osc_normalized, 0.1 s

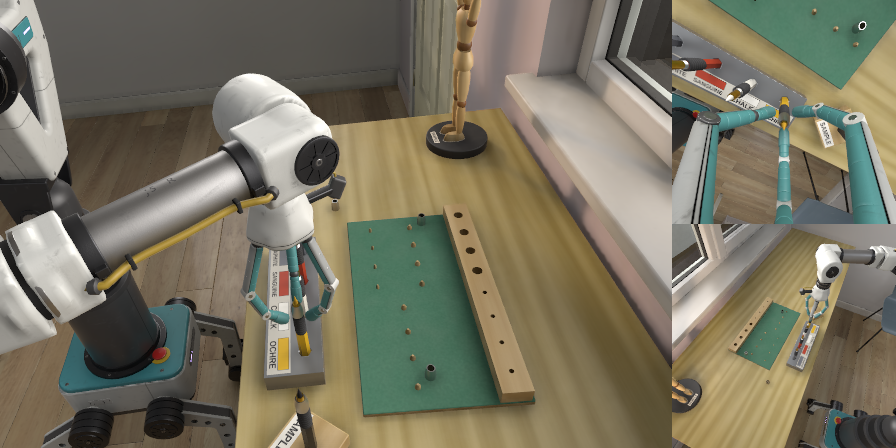R 459 -374 867, 0 0 -100, -5 -100 0, 26, tips 0 -20 199, 17 9 199, -17 10 200. Base. Camera 499 -843 1411, 4 76 -65, 99 -12 -8

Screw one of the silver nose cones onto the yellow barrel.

[0.000, 0.000, 0.000, 0.000, 0.000, 0.350, 0.70, 0.000, 0.000, 0.000, 0.000, 0.000, 0.000, 0.000, 0.000, 0.000, 0.000, 0.000, 0.000]
